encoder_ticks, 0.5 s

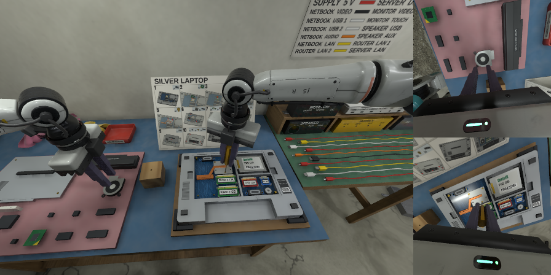R joints 101 23 -104 97 -81 79 -81, 449 -69 926, 1 0 -100, -45 -89 0, 17. L joints 100 68 -105 118 -89 84 -37, 394 306 913, 0 0 -100, 100 5 0, 26. Torso joints 360. Base. Head 0 45. Camera 150 0 1332, 71 0 -71, 0 -100 0
3199,2307,864,3151,1126,2951,1126,17,3189,2816,858,3387,1034,2999,1623,26,360,0,0,2048,2047,2560

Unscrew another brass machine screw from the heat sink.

3170,2306,892,3148,1101,2971,365,0,3189,2815,859,3385,1035,3000,1623,26,360,0,0,2048,2047,2560
